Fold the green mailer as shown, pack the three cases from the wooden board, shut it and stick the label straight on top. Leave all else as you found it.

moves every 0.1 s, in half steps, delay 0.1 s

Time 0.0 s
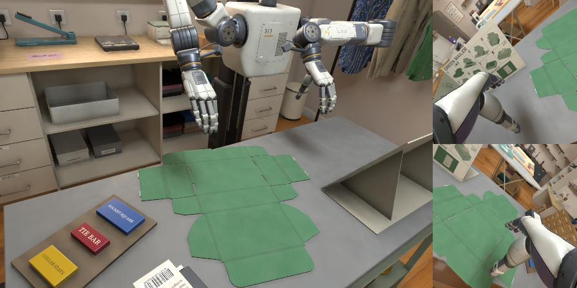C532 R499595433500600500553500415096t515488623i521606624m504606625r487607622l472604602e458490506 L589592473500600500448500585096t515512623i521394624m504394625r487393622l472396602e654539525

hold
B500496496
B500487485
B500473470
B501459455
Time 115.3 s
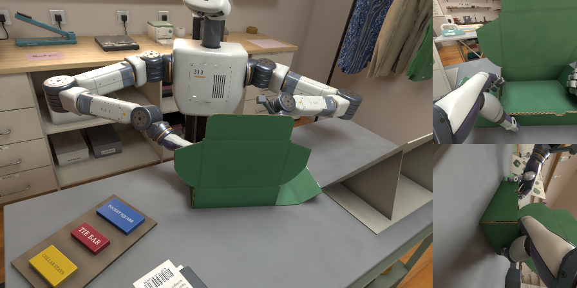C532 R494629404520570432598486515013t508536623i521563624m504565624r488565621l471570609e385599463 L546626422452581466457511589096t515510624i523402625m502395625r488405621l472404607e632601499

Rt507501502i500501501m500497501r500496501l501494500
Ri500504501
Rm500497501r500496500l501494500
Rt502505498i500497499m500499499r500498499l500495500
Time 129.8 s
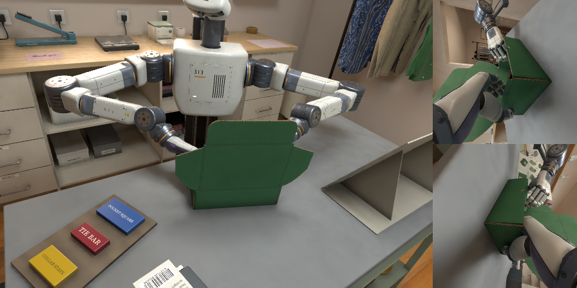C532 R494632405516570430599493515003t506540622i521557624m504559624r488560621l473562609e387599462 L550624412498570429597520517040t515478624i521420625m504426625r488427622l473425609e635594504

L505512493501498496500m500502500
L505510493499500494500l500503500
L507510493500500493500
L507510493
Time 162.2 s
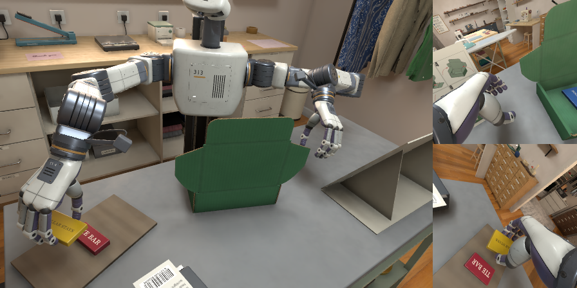C532 R439611345500600500470500405045t515516624i521576626m504576626r487576622l473571609e414584444 L578604422470592474463514592055t515488624i521418625m504418625r487418621l472415610e639587516

R533500543500460500500e453518518
R531500542500460500500e457512519
R531500542501460498500e463512518
R531498542501462498500t500516497e470510515 Le500500500
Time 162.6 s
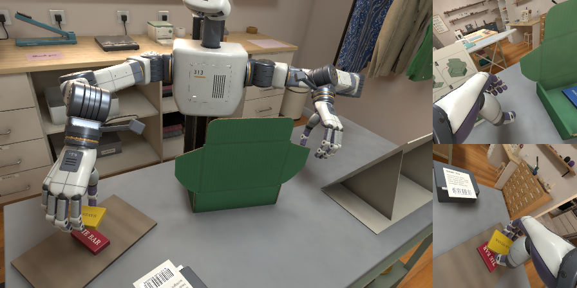C532 R445611354499600499497499400045t515516624i521576626m504576626r487576622l473571609e405587448 L578604422470592474463514592055t515488624i521418625m504418625r487418621l472415610e639586516

R531500542501462498500
R531500542500460500500
R531498542500460500500t501517497
R533500543500460500500
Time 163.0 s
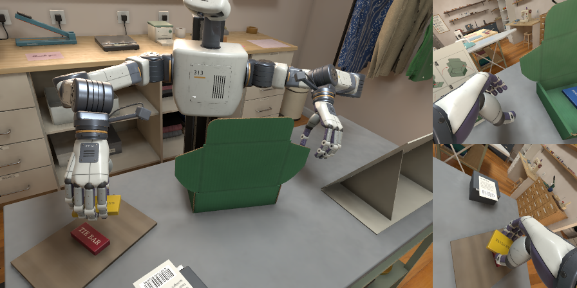C532 R451611361500600499520499402045t515516624i521576626m504576626r487576622l473571609e401589450 L578605422470592474463514592055t515488624i521418625m504418625r487418621l472415610e639587516

R531500542503462500500
R533500540503462500500
R531500542501462498500
R531500542500460500500
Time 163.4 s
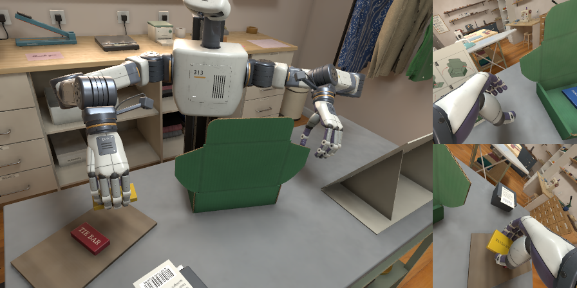C532 R458611370500600500549500413045t515516624i521576626m504576626r487576622l473571609e398591452 L578605422470592474463514592055t515488624i521418625m504418625r487418621l472415610e639587516

R531498542500460500500
R531500542500460500500
R533500543501462498500e496502502
R531500542501462498500
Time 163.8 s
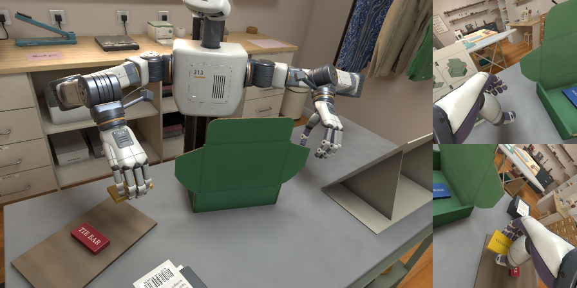C532 R464611379500600499571500429045t515516624i521576626m504576626r487576622l473571609e397593453 L578605422470592474463514592055t515488624i521418625m504418625r487418621l472415610e639587516

R531498542500462500500
R531500542500460500500
R533500540500460500500
R533500540502462501500
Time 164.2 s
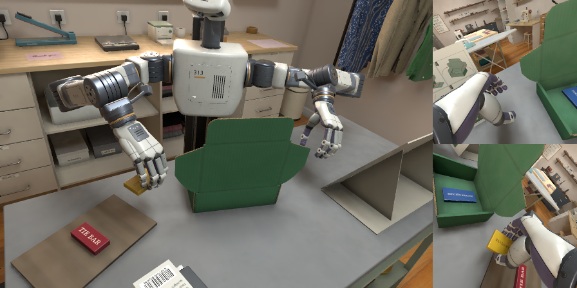C532 R470611387500600499587500451045t515516624i521576626m504576626r487576622l473571609e398594453 L578605422470592474463514592055t515488624i521418625m504418625r487418621l472415610e639587516

R533498540502462501500
R531500542503462500500
R531500542501462498500
R534500542500462500500
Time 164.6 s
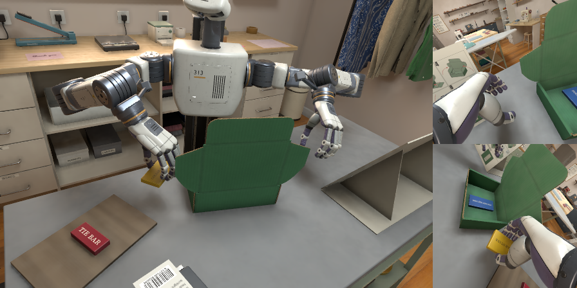C532 R476611394500600500596500472045t515516624i521576626m504576626r487576622l473571609e400595451 L578605422470592474463514592055t515488624i521418625m504418625r487418621l472415610e639587516

R539498538500464500500
R548500537500466500500e529498484
R558500532500470500500e536496481
R569500530500472500500e545496478
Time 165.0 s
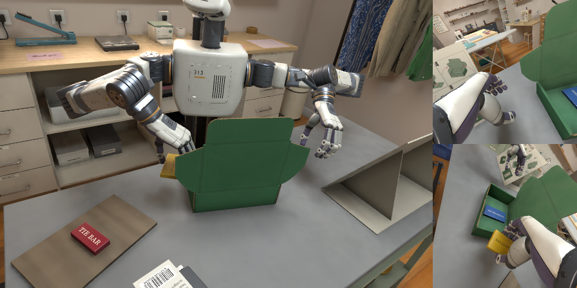C532 R484611402500600500600500497045t515516624i521576626m504576626r487576622l473571609e404596449 L578604422470592474463514592055t515488624i521418625m504418625r487418621l472415610e639587516

R581500524500476500500 L500500500
R591502521500480500500
R598504518500484500500
R597506515500486500500
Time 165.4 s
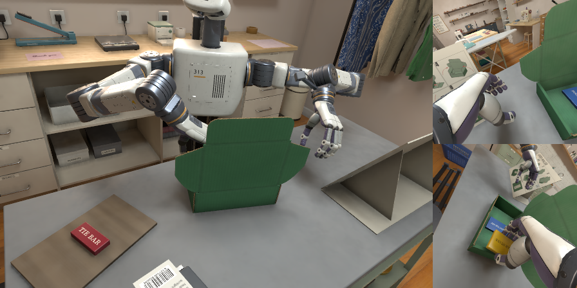C532 R499611407500600499599500514045t515516624i521576626m504576626r487576622l473571609e415595444 L578604422470592474463514592055t515488624i521418625m504418625r487418621l472415610e639587516

R588516514500488500500
R571532511500490500500
R549552508e531518495
R527566504
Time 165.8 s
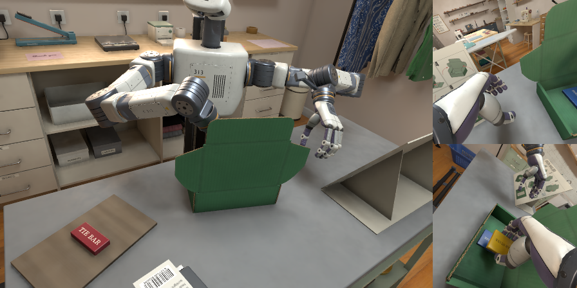C532 R518616411500600500597500524045t515516624i521576626m504576626r487576622l473571609e431597440 L578605422470592474463514592055t515488624i521418625m504418625r487418621l472415610e639587516

R513566502
R506556502
R504542501
R502532501
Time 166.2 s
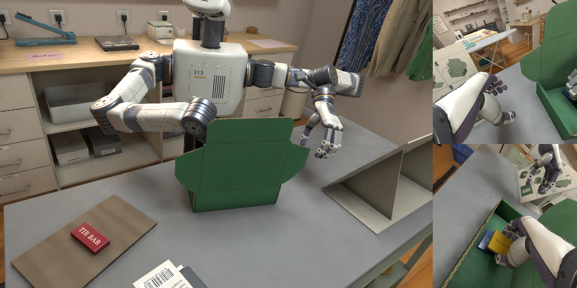C532 R521628411500600500597500524045t515516624i521576626m504576626r487576622l473571609e431603440 L578604422470592474463514592055t515488624i521418625m504418625r487418621l472415610e639587516

R500522500500498500500t500509499i499495499m501497499
Rt500499500i500499500m500499500r500499500
Rt500498500i500502500m500502500r500502500l500502500
Rt500496500i500505500m500505500r500505500l500505500
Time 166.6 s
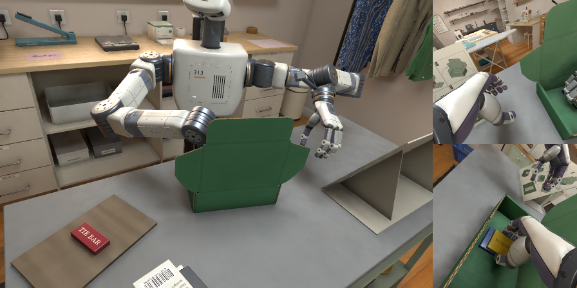C532 R521631411500600500597500524047t515514624i521576626m504576625r487576622l473571609e431605441 L578604422470592474463514592055t515488624i521418625m504418625r487418621l472415610e639587516

Rt500492500i500511500m500512500r500511500l500515500
R500502500t500492500m500513500l500515500
Rt500496500i500506500m500508500
Ri500501500m500501500
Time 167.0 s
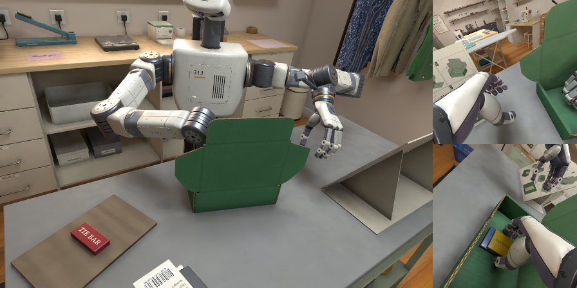C532 R521631411500600500597500524065t515506624i521586626m504588625r487586622l473587609e431605441 L578605422470592474463514592055t515488624i521418625m504418625r487418621l472415610e639587516

Rm500498500l500501500
hold
hold
R500470500
R498438499
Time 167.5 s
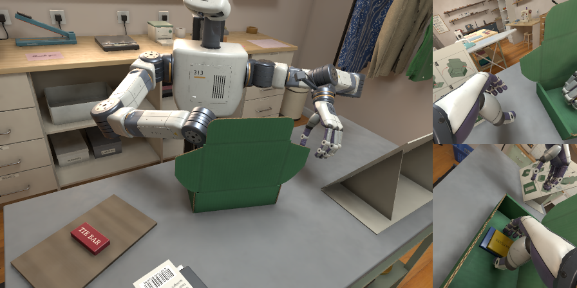C532 R521631411500600500597500524065t515507624i521587626m504587625r487587622l473589609e431605441 L578605422470592474463514592055t515488624i521418625m504418625r487418621l472415610e639587516

R494412498
R487410498500502500500e498448496
R464428496500506500500
R438452490500508500500
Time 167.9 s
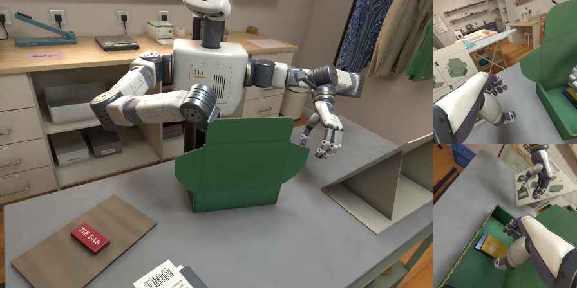C532 R518614411500600500597500523065t515507624i521587626m504587625r487587622l473589609e430595440 L578604422470592474463514592055t515488624i521418625m504418625r487418621l472415610e639587516

R412478486500512500500
R400492482500514500500
R397500483500516500500
R404502483500518500500t500503500i500497500m500497500r500497500l500497500e423502529
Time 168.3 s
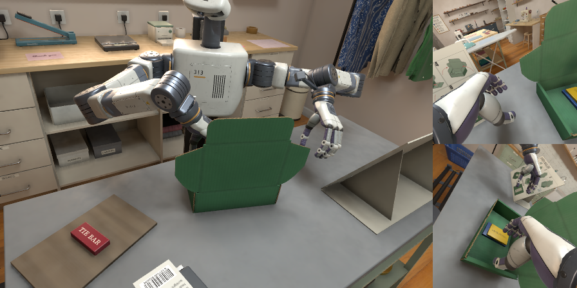C532 R499611407500600499599500514065t515507624i521587626m504587625r487587622l473589609e416596444 L578604422470592474463514592055t515488624i521418625m504418625r487418621l472415610e639587516

R415502481502522501500t500509500m500498500
R427502478502526501500t500503500m500497500
R440502474500528500500t500511500i500496500m500496500
R451502472500532500500t500498500i500499500m500499500
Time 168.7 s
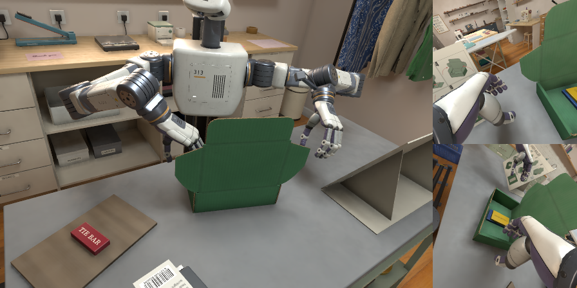C532 R485611403500600500600500497055t515513625i521583626m504583625r487584622l473586609e404596449 L578604422470592474463514592055t515488624i521418625m504418625r487418621l472415610e639587516

R462504470500536500500
R471504472500538500500
R475506470500538500500
R474504467500538500500
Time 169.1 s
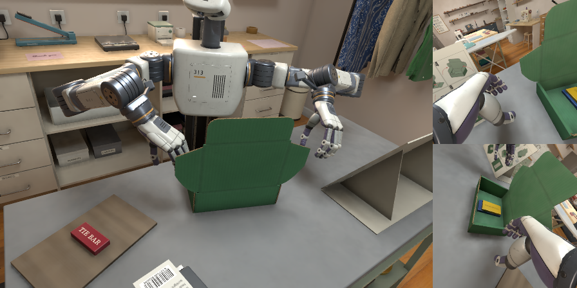C532 R478612398500600500596500472057t515511624i521583626m504583625r487584622l473586609e399596452 L578604422470592474463514592055t515488624i521418625m504418625r487418621l472415610e639587516

R476504468500540500500
R475504470500540500500
R475506470500538500500e482488512
R475504470499538502500e485492511
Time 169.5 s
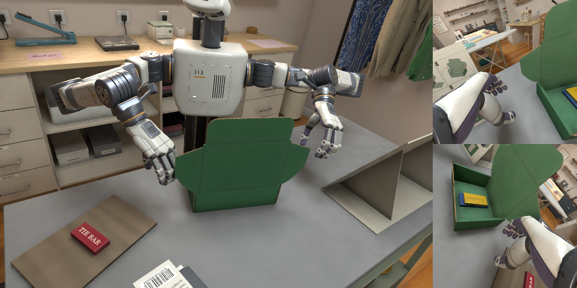C532 R473613391500600501585500447057t515511624i521583626m504583625r487584622l473586609e396595454 L578605422470592474463514592055t515488624i521418625m504418625r487418621l472415610e639587516

R473504469499540502500e491490506
R477504471500540500500
R475506470498540499500
R476504468498538499500
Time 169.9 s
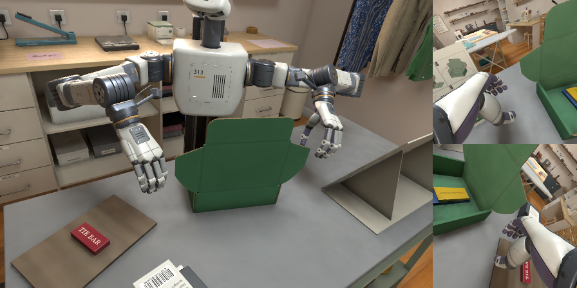C532 R468614386500600500570500428057t515511624i521583626m504583625r487584622l473586609e395594455 L578604422470592474463514592055t515488624i521418625m504418625r487418621l472415610e639587516

R476504468500538500500
R476504468500540500500
R475504470499540502500
R475504470499540502500
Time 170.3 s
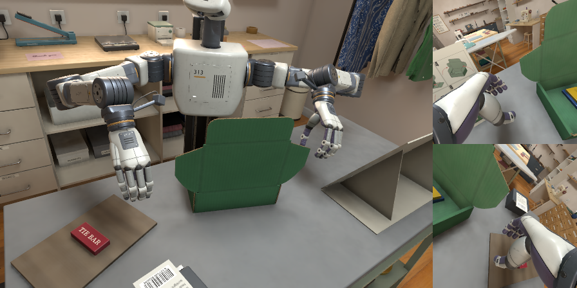C532 R464614380501600500548500412057t515511624i521583626m504583625r487584622l473586609e395593455 L578605422470592474463514592055t515488624i521418625m504418625r487418621l472415610e639587516

R475504470500538500500
R475504470500538500500
R475506470500540500500
R475506470499540502500
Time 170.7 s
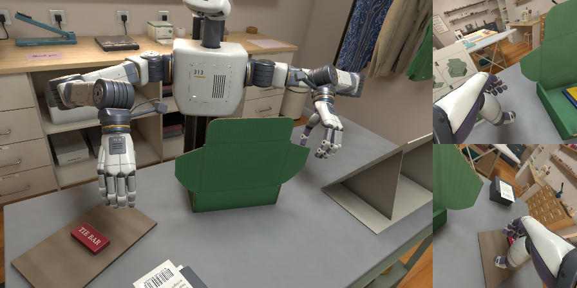C532 R458615374501600500523500403057t515511624i521583626m504583625r487584622l473586609e396592454 L578604422470592474463514592055t515488624i521418625m504418625r487418621l472415610e639587516

R476506468499538502500
R476504468500538500500e519488487
R476504468500540500500
R475504470500540500500
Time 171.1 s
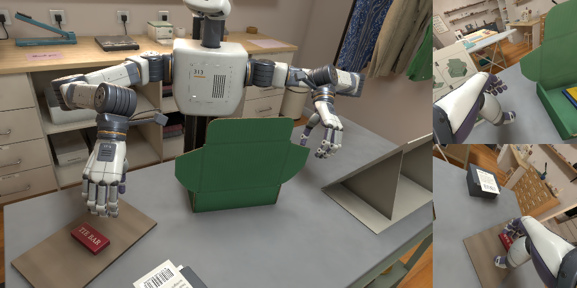C532 R453616367501600500492500400057t515511624i521583626m504583625r487584622l473586609e400591451 L578604422470592474463514592055t515488624i521418625m504418625r487418621l472415610e639586516

R477506471500538500500
R475504470500538500500
R475504470499540502500
R475504470499540502500
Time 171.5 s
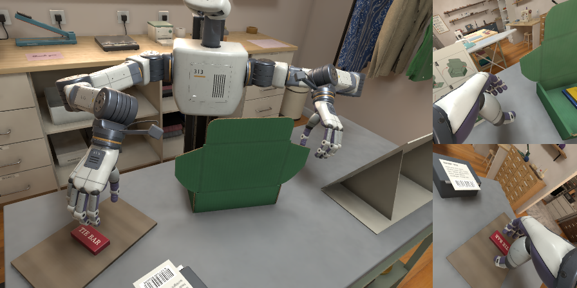C532 R448617361501600500469500405057t515511624i521583626m504583625r487584622l473586609e404590449 L578605422470592474463514592055t515488624i521418625m504418625r487418621l472415610e639586516

R475504470500538503500
R478504472500536500500
R487502481500524500500
hold
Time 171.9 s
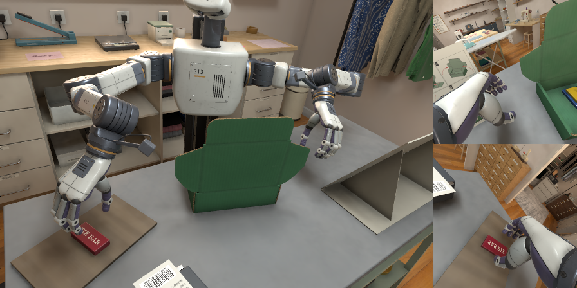C532 R444618355501600500445500417057t515511624i521583626m504583625r487584622l473586609e413589445 L578605422470592474463514592055t515488624i521418625m504418625r487418621l472415610e639586516

R498500499
hold
hold
R500524497500502500500
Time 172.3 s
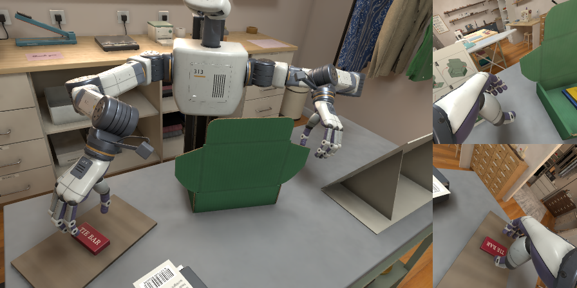C532 R443618355500600500444500417057t515511624i521583626m504583625r487584622l473586609e413589445 L578604422470592474463514592055t515488624i521418625m504418625r487418621l472415610e639586516

R501546496e500516497
R501560496500504500500e501522498
R500552497e496520502
R500550500
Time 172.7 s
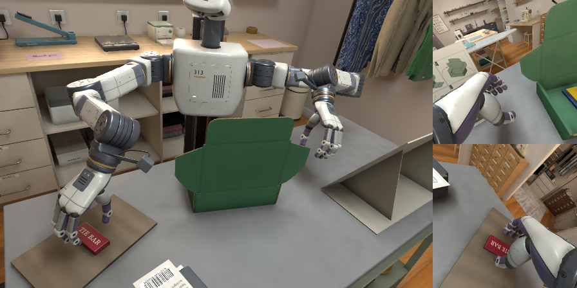C532 R443626354500600500443500418057t515511624i521583626m504583625r487584622l473586609e413591445 L578605422470592474463514592055t515488624i521418625m504418625r487418621l472415610e639587516

R500542500
R500528500
hold
hold
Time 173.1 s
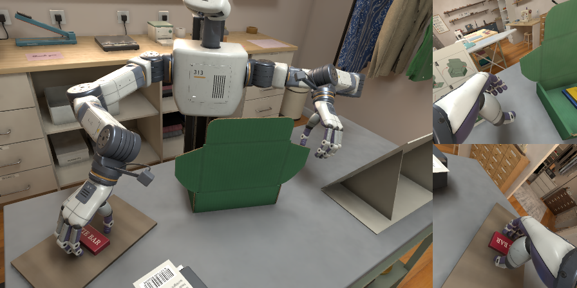C532 R443633354500600499443500418057t515511624i521583626m504583625r487584622l473586609e412595445 L578604422470592474463514592055t515488624i521418625m504418625r487418621l472415610e639587516

Rt500506500i500495500m500494500r500494500l500494500
Rt500512500i500489500m500488500r500488500l500488500
Ri500489500m500488500r500488500l500488500
Rt500507500m500497500r500494500l500495500
Rt501513497i500492498m500496499r500495500l500496500
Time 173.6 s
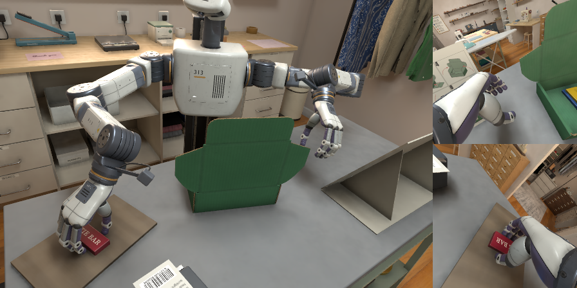C532 R443633355500600499443500418039t515520625i521574626m504573625r487573622l473574609e412595445 L578604422470592474463514592055t515488624i521418625m504418625r487418621l472415610e639587516

Rt502527492i500487496m500493497r500496500l500497500
Rt503537487i499481495m500490497r501494499
R501502498t503534487i499481495r501493498
Rt502535487i499479494m501489497l500497500
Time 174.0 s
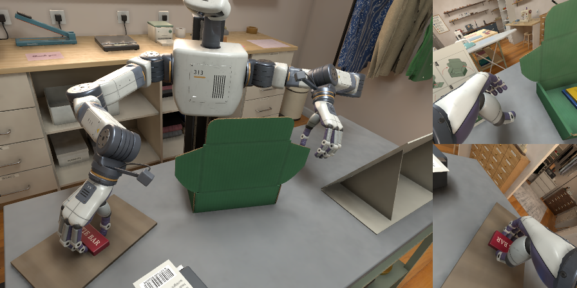C532 R443633354500600500443500418034t516523624i521572625m504572625r487572622l473571609e412595445 L578604422470592474463514592055t515488624i521418625m504418625r487418621l472415610e639587516

Rt502533488
Rt499526492i500483496m501491498r500495499
Rt499522494i500487498m500493499r500496499
R500486500t498518496i501489498m500494499r500497499
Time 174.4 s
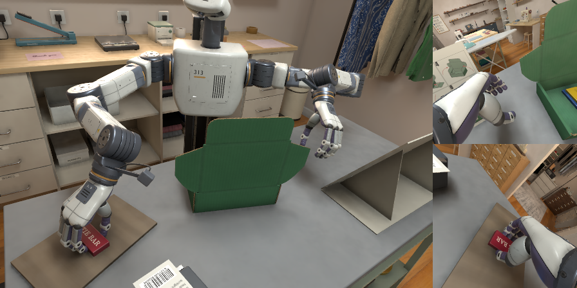C532 R444633354500600499443500418034t517523624i520572625m504572625r487571622l473568609e412595445 L578604422470592474463514592055t515488624i521418625m504418625r487418621l472415610e639587516

R500458500t498517496
R500426500t497514497i500491498m500496499
R500408500t498513497i500493499r501498500
R504410505500494500500t499517496i500492498
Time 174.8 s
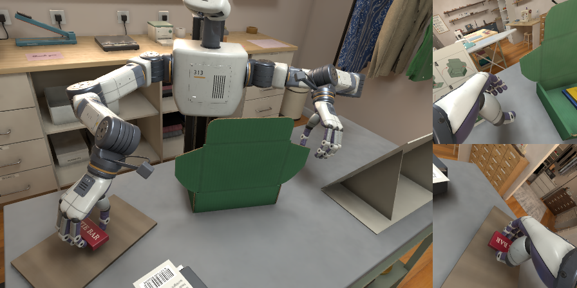C532 R443624354500600500443500418035t515521624i521572625m504572625r487571621l473568609e414590444 L578605422470592474463514592055t515488624i521418625m504418625r487418621l472415610e639587516

R509428511500486500500t500520495i500490498m500495499e496466502
R513456519502476501500t500521495r500496499e481478509
R519480526500468500500t500522494i499489497m501494498e469494512
R523494529500462500500e464506516
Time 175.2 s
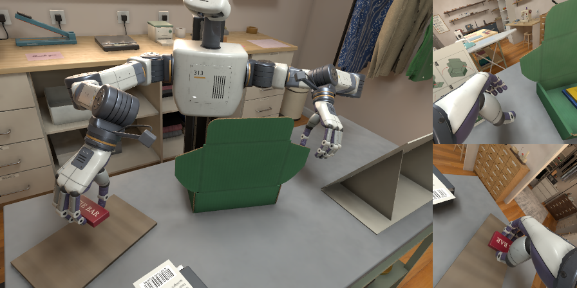C532 R445611357500600500452500412035t515522624i521572625m504572625r488572622l473568609e411586446 L578605422470592474463514592055t515488624i521418625m504418625r487418621l472415610e639587516

R526500533500460500500e464510516
R524500532500460500500t500522494m500494498e467512516
R526498533500460500500t500524493i500488497m500493498e466506517
R525500530501460498500e471508516 Le500496500
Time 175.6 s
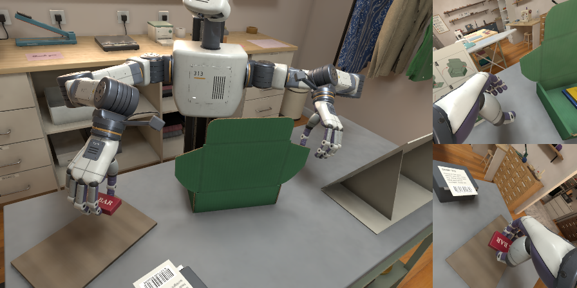C532 R450611363500600500478500402035t515522624i521572625m504572625r487572622l473568609e404587449 L578604422470592474463514592055t515488624i521418625m504418625r487418621l472415610e639587516

R525502530500460500500i500487497r500496499
R525502530500460500500
R527498531500460500500
R526500533501460498500
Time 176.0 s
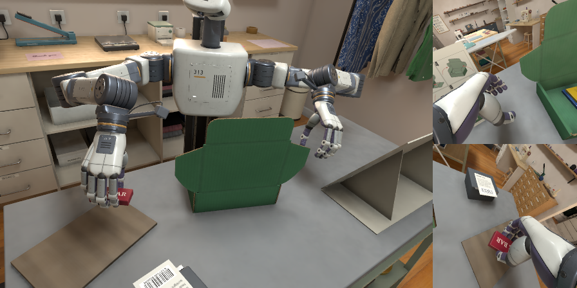C532 R456611369499600499506499400034t515522624i521571625m504572625r487572622l473568609e399589452 L578605422470592474463514592055t515488624i521418625m504418625r487418621l472415610e639587516

R524498532501460498500
R524498532501460498500
R527500531500460500500
R527500531500460500500
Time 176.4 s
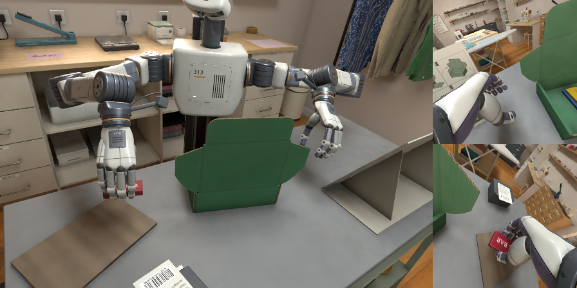C532 R460611375500600500529500404034t515522624i521571625m504572625r487571622l473568609e397591453 L578604422470592474463514592055t515488624i521418625m504418625r487418621l472415610e639587516

R524500532500460500500
R524500532501460498500
R524500532501460498500e496502502
R527500531500460500500i500488497e500502500
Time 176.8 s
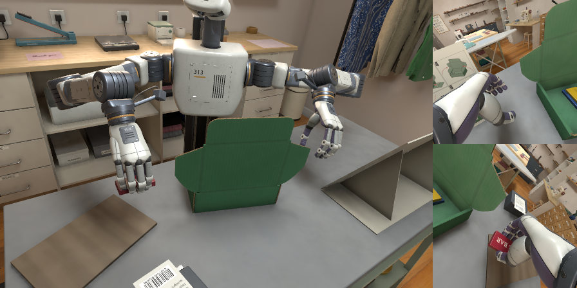C532 R466611382500600500558500418034t515522624i521571625m504572625r487571622l473568609e395593454 L578604422470592474463514592055t515488624i521418625m504418625r487418621l472415610e639587516

R527498531500460500500e500502500
R527500531500460500500
R524500532500460500500
R524498532500460500500
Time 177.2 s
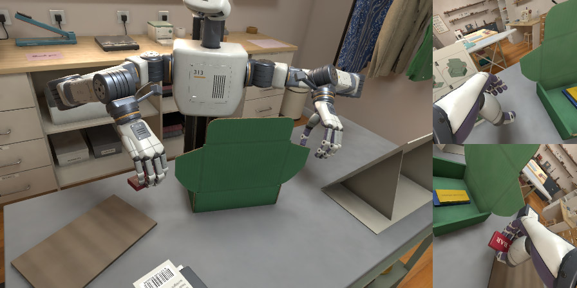C532 R471611388500600499578499437034t515522624i521572625m504572625r487572622l473568609e396594454 L578605422470592474463514592055t515488624i521418625m504418625r487418621l472415610e639587516

R526500533502460501500
R525500530502460501500
R525500530501460498500
R527500531501460498500
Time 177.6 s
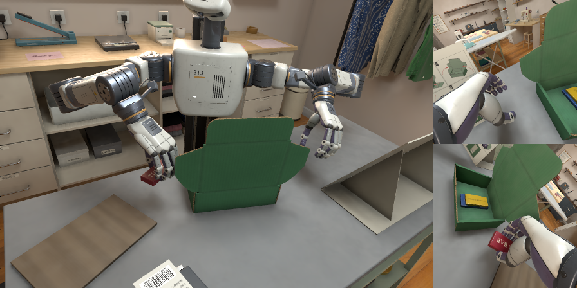C532 R476611395500600499592500461034t515522624i521572625m504572625r487572622l473568609e398595452 L578604422470592474463514592055t515488624i521418625m504418625r487418621l472415610e639587516

R526500533500460500500
R527498531500460500500
R532498530500462500500
R542500527502466501500
